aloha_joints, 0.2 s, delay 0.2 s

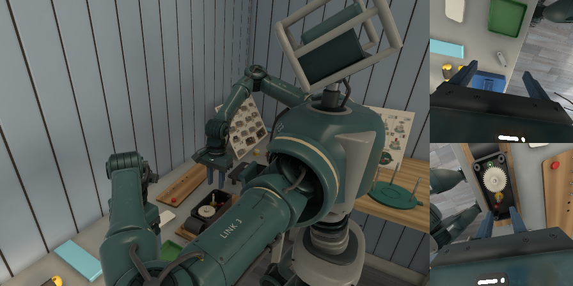R joints 109 12 -114 112 -79 65 6, 345 1 982, 0 1 -100, 100 -4 0, 36. L joints 123 88 -120 126 -87 91 -51, 327 366 1028, 0 -1 -100, -100 -1 0, 99. Torso joints 446. Base. Camera -48 632 1494, 48 -76 -43, -84 -54 1
[2.142, 1.528, -2.099, 2.206, -1.520, 1.592, -0.893, 0.90, 1.894, 0.212, -1.987, 1.953, -1.381, 1.133, 0.106, 0.33, 0.446, 0.000, 0.000, 0.000]

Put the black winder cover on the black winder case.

[2.141, 1.528, -2.100, 2.206, -1.522, 1.590, -0.893, 0.90, 1.988, 0.551, -2.119, 2.136, -1.415, 1.121, 0.340, 0.33, 0.447, 0.000, 0.000, 0.000]
